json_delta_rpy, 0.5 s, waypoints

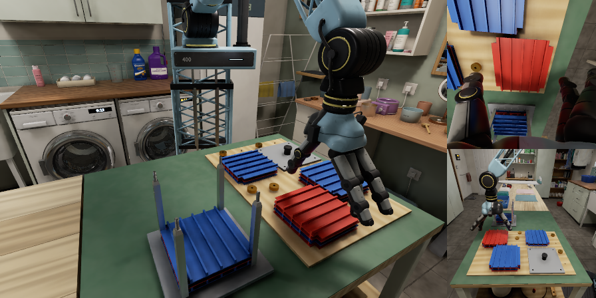R 786 273 107, 0 0 -100, 91 41 0, 152, tips 0 -92 176, 30 124 157, 0 91 179, -30 125 157. Base. Camera 1213 17 413, -89 7 -44, 7 100 1

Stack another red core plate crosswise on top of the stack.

{"arm": {"position": {"x": -0.1, "y": 0.6, "z": -24.0}, "rotation": {"roll": 0.3, "pitch": -0.3, "yaw": 0.0}, "thumb": {"thumb_x": 0.0, "thumb_y": -0.1, "thumb_z": -0.1}, "index": {"index_x": 0.0, "index_y": 0.1, "index_z": -0.1}, "middle": {"middle_x": 0.0, "middle_y": -0.3, "middle_z": 0.2}, "ring": {"ring_x": 0.0, "ring_y": -0.4, "ring_z": 0.4}}, "base": {"forward": 0.1, "left": 0.0, "turn_left": 0.0}}
